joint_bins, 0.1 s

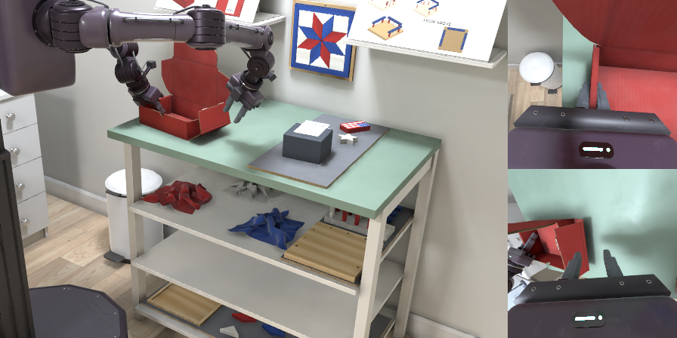R joints 91 38 -108 63 -63 37 113, 590 -206 97, -6 49 -87, 11 -86 -50, 40. L joints 76 35 -106 101 -52 -52 153, 548 121 25, 62 8 -78, 13 -99 0, 9. Torso joints 748. Base. Camera -592 -1503 730, 64 64 -42, 72 -69 4

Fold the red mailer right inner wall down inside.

128 128 128 128 128 128 128 93 128 128 128 128 128 128 128 18 128 128 128 128
